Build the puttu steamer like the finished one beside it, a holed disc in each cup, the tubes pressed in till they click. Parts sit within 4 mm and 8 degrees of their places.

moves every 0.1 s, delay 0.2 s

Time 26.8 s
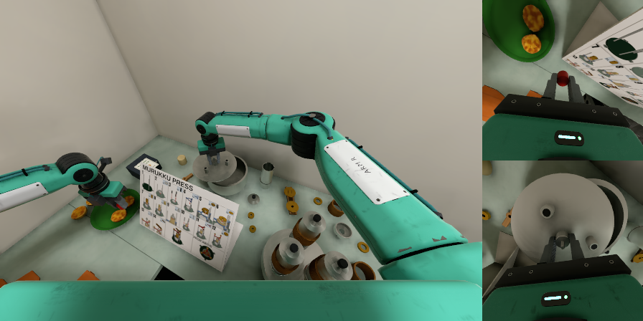C547 R467646381500600500597500524027e545568334 L385643322500600500600500498023e337564247 E500547

R517503499
R516502499
R516502499
R516502499
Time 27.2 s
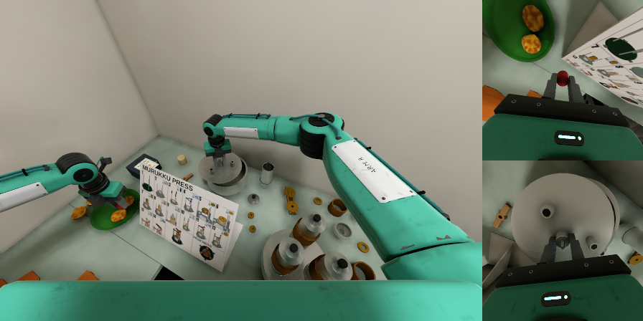C547 R473649381500600500597500524027e550569334 L385643322500600500600500498023e336564247 E500547

R515502499
R510501499e502500501
R504500499e498499500
R500499499
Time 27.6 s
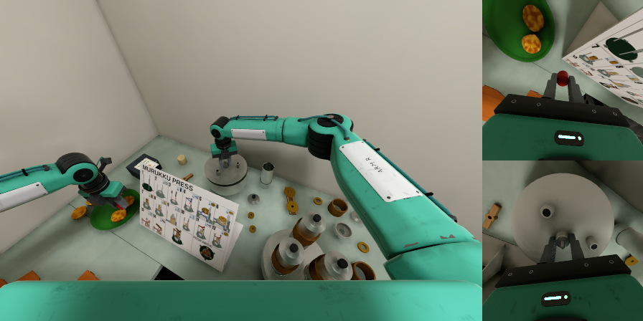C547 R479651381500600500597500524027e556570335 L385643322500600500600500498023e336564247 E500547

R500499498
R501500498
R502502499
R502503499
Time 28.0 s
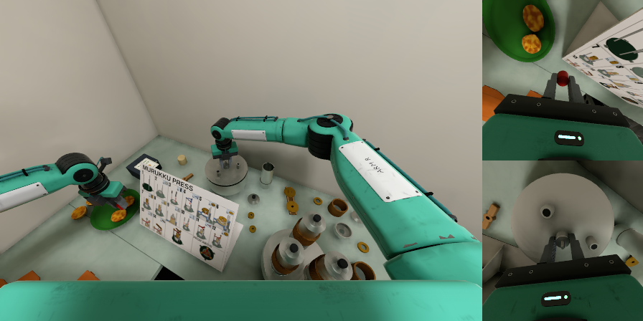C547 R479653381500600500597500524027e556570335 L385643322500600500600500498023e336564247 E500547

R501503498
hold
hold
hold
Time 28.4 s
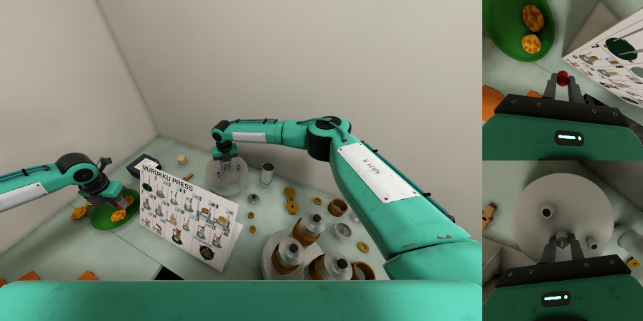C547 R479655381500600500597500524027e556572334 L385643322500600500600500498023e336564247 E500547

R501499499500500500513
hold
hold
hold
R501499499 L501498500
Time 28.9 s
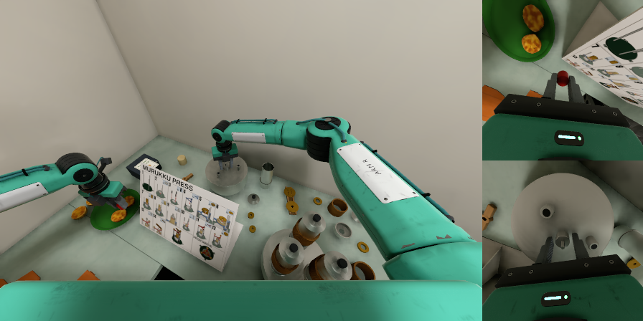C547 R479655381500600500597500524040e555572335 L385643322500600500600500498023e336564247 E500547

R501496499 L501492499
R501492499 L501483499
R501486498 L501468499
R502480498 L501456499
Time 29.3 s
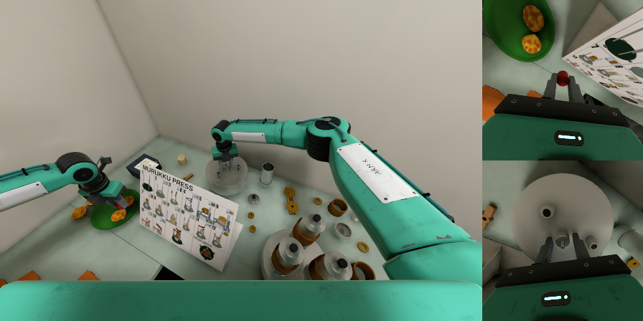C547 R479655381500600500597500524040e556572335 L385642323500600500600500498023e336563247 E500547

R502475499 L502449499
R503471498500501500500e503482501 L503446500
R510472494500502500500 L508447503
R518475491500503500504 L515449507
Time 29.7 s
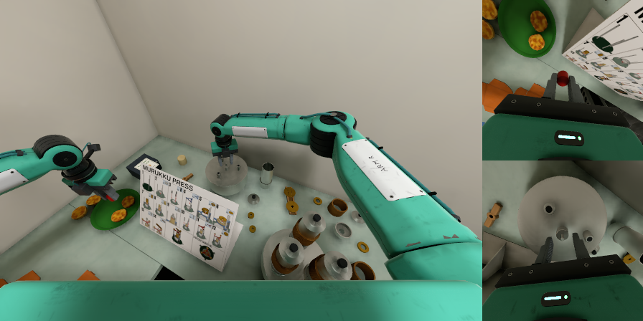C547 R479647381500600500597500524040e557568335 L385625323500600500600500498023e336562244 E500547

R523478488500504501500 L525456514
R527480486500504500500 L534464520
R529482485499504500500 L541477524
R528484484499504500503e529487495 L544488526e517492554
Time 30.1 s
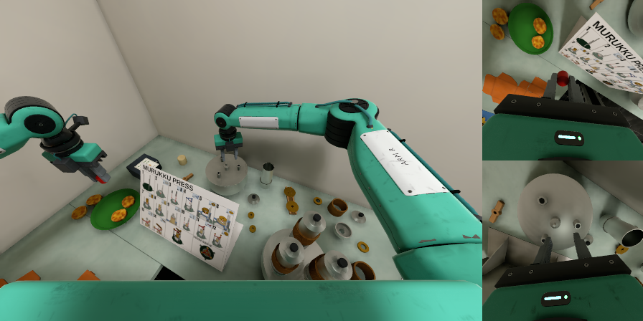C547 R487635377500600501598500519044e571558335 L393601328501600500600499498023e338559258 E500547

R529485484500503500500e529486494 L546497527e520492553
R529485484500503500500 L547502527
R530486484500504500500 L548505526
R530487483499504500504 L547505526
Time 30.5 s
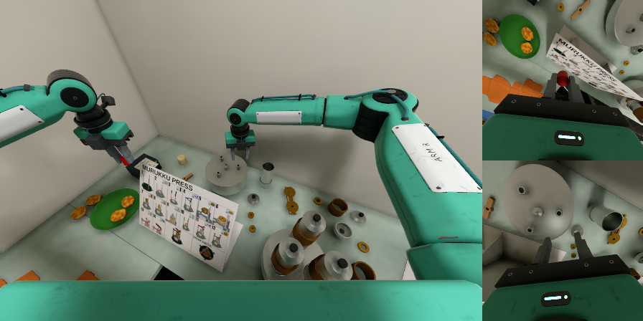C547 R499628371500600501599500513047e585552332 L412597340500600499600500498023e346556281 E500547

R530486483499504500500 L546505527
R530487484500504500500e527490488 L546505527e535498545
R530487484500504500500 L547505527e537497541
R530486484500503500503 L547504527501500500500
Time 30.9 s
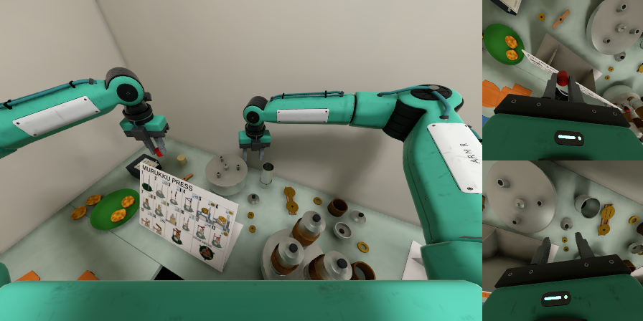C547 R511623364499600500600501508051e595549328 L430599351500600499600500498023e356556296 E500547

R529487483499503499500 L547505527
R529487483499504499500 L546507526
R529487484500504500500 L545511526
R529487484500504500500 L543516525e544506527
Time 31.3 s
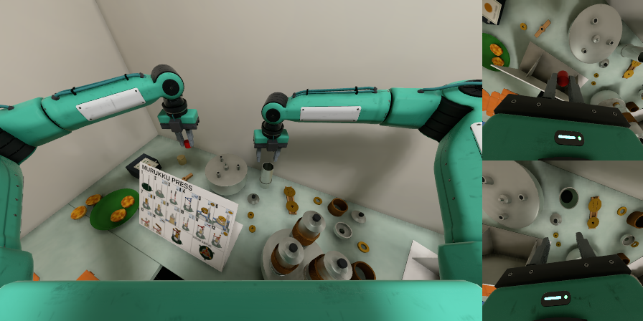C547 R525616357500600500600500502054e611544320 L453602365500600499600500499023e378556317 E500547

R530487483500504500500 L539525523e540510522
R529487483500504500500 L533534520e535516517
R527487484500503500500 L525542515e530521513
R526488485499503500500 L517547510e522525508
